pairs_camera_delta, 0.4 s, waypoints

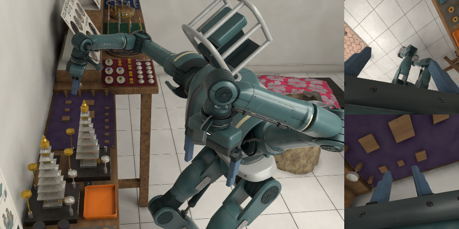R -394 -106 1588, -25 81 54, -1 55 -83, 38. L 85 122 892, -6 85 52, -74 -39 55, 110. Base. Camera 923, 6 -83 -55

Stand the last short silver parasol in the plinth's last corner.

R: position x=-19 y=-54 z=+123 rotation rx=-0.2 ry=+0.5 rz=+6.0 | L: position x=+0 y=+0 z=+0 | base forward=+0 left=+0 turn_left=+0.0
